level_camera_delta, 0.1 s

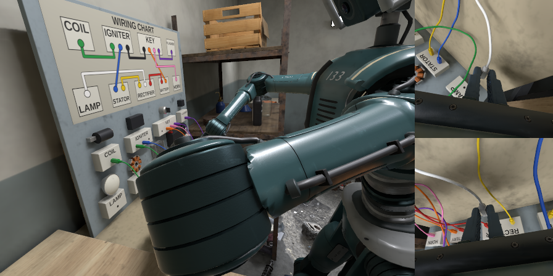R -77 383 793, -45 82 36, -52 9 -85, 13. L -163 406 497, -46 71 54, -12 55 -83, 13. Base. Camera 471, -2 32 95, 100 6 0

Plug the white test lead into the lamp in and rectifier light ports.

R460512515500484499487 L460491514506512502487 B500500500
